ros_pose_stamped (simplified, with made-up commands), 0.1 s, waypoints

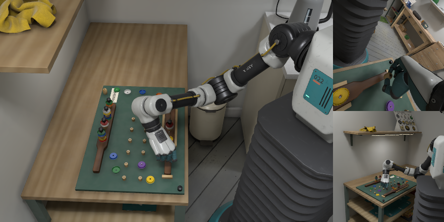R 387 -287 73, 0 -1 -100, -10 99 -1, 7, tips 18 31 107, 18 61 108, 7 44 65, -10 41 58, -21 41 52. Base. Camera 769 324 1048, -37 -60 -71, -85 53 0
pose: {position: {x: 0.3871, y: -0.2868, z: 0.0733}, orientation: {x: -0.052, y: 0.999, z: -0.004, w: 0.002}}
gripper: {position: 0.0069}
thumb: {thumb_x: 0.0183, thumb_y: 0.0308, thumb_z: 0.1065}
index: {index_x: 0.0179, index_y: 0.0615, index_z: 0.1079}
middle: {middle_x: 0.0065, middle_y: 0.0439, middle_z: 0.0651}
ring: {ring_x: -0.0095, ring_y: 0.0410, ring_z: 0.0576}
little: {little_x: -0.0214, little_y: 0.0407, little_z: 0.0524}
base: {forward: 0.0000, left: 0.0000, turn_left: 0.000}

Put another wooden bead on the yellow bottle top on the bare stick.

pose: {position: {x: 0.3320, y: -0.3593, z: 0.1056}, orientation: {x: -0.038, y: 0.999, z: -0.002, w: 0.000}}
gripper: {position: 0.0000}
thumb: {thumb_x: 0.0185, thumb_y: 0.0357, thumb_z: 0.1041}
index: {index_x: 0.0190, index_y: 0.0545, index_z: 0.1049}
middle: {middle_x: 0.0065, middle_y: 0.0449, middle_z: 0.0631}
ring: {ring_x: -0.0096, ring_y: 0.0413, ring_z: 0.0571}
little: {little_x: -0.0213, little_y: 0.0413, little_z: 0.0509}
base: {forward: 0.0000, left: 0.0002, turn_left: 0.001}
